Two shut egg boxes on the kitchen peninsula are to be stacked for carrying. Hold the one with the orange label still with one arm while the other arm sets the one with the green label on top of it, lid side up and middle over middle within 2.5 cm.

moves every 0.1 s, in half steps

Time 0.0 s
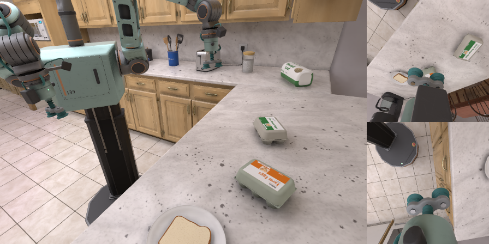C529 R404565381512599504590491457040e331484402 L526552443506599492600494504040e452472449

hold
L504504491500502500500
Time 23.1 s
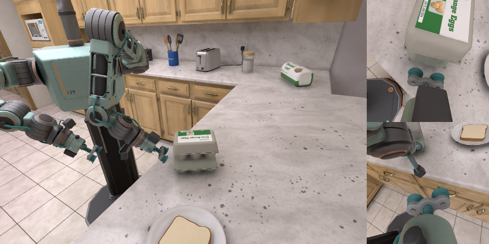C529 R420607385577564501501500400040e311539374 L477619396572569501501500400040e444511411

L528516500
L530512499
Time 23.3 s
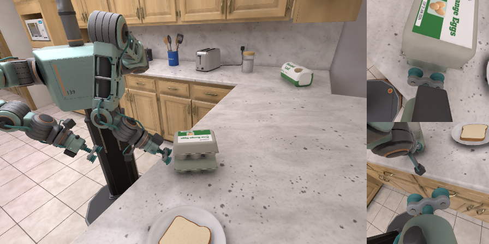C529 R420607385577564501501500400040e311539374 L480621396572569501501500400040e446512411

L528506500
L522502502
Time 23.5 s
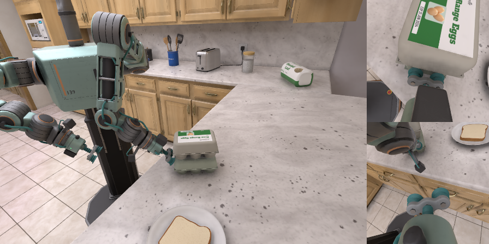C529 R421607385577564501501500400040e311539374 L483622396572569501501500400040e448513410

L517500502
L520500503500504500500
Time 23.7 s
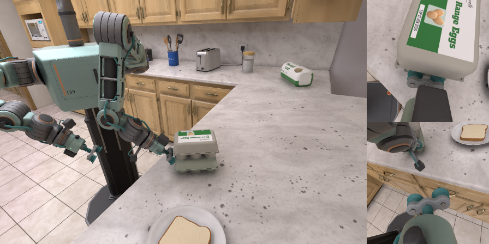C529 R420607385577564501501500400040e311539374 L485622396572569500500500400040e449513410

L527500508500508500500
L536500512500512500500
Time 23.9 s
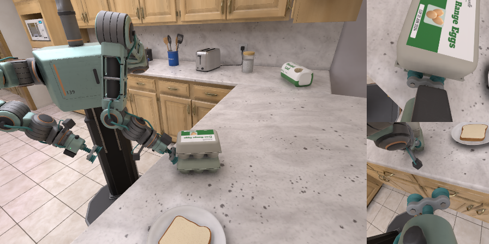C529 R420607385577564501501500400040e311539374 L488622397572569498497500400040e450513411

L544500512500516500500
L555500513500518500500
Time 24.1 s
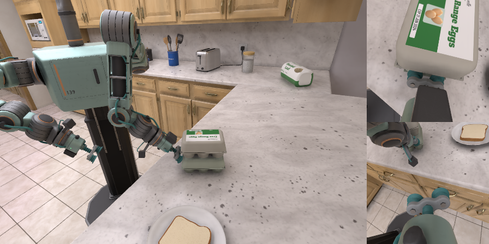C529 R420607385577564501501500400040e311539374 L493622398572569493490500400040e453512411

L562500513500520500500
L570500511500522500500
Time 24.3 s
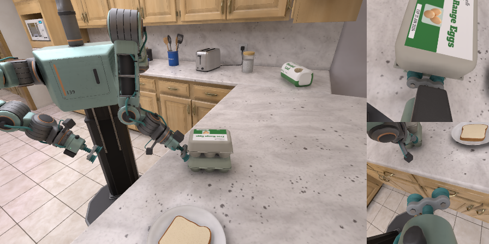C529 R420607385577564501501500400040e311539374 L498622399571569489484500401040e458511412

L574500509500524500500
L576500505500526500500
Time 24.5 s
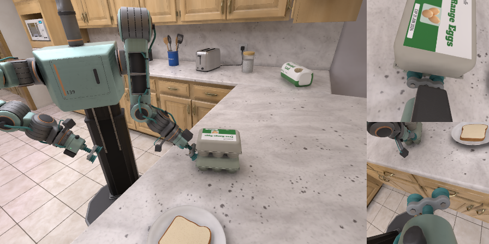C529 R420607385577564501501500400040e311539374 L506622400570569483476500403040e465511414

L580500503500526500500
L580500499500526500500
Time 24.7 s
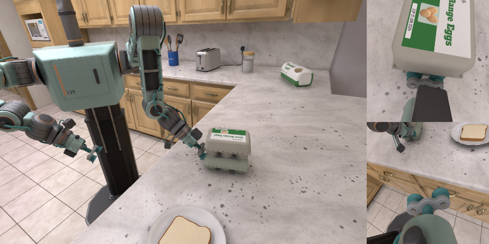C529 R420607385577564501501500400040e311539374 L516622400567569474464501407040e473510418

L578500495500526500500
L576500489498526501500
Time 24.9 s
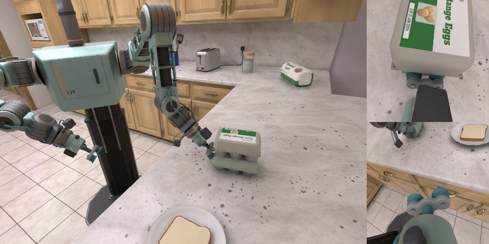C529 R420607385577564501501500400040e311539374 L524622399564569468455501411040e481509422

L575498487498526501500
L575498483500526500500
